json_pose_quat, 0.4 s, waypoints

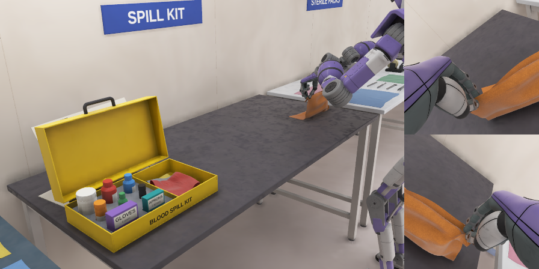R 474 -108 129, 3 0 -100, 100 2 3, 0, tips 16 47 121, 24 57 125, 4 55 124, -10 43 56. L 472 99 129, 2 -1 -100, -100 -2 -2, 0, tips 16 -42 122, 23 -57 125, 6 -55 124, -10 -43 56. Base. Camera -469 1860 649, 66 -67 -35, -72 -69 -4
{"right": {"position": [0.474, -0.108, 0.129], "rotation": [0.010, 0.700, 0.714, 0.009], "gripper": 0.000, "thumb": [0.016, 0.047, 0.121], "index": [0.024, 0.057, 0.125], "middle": [0.004, 0.055, 0.124], "ring": [-0.010, 0.043, 0.056]}, "left": {"position": [0.472, 0.099, 0.129], "rotation": [0.007, -0.715, 0.699, -0.011], "gripper": 0.000, "thumb": [0.016, -0.042, 0.122], "index": [0.023, -0.057, 0.125], "middle": [0.006, -0.055, 0.124], "ring": [-0.010, -0.043, 0.056]}, "base": [0.000, 0.000, 0.000]}

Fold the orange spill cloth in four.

{"right": {"position": [0.449, -0.108, 0.103], "rotation": [0.002, 0.701, 0.714, 0.003], "thumb": [0.019, 0.066, 0.111], "index": [0.022, 0.045, 0.120], "middle": [0.005, 0.044, 0.118]}, "left": {"position": [0.446, 0.098, 0.103], "rotation": [0.002, -0.714, 0.700, -0.001], "thumb": [0.019, -0.064, 0.111], "index": [0.021, -0.045, 0.120], "middle": [0.005, -0.044, 0.118], "ring": [-0.010, -0.042, 0.056]}}
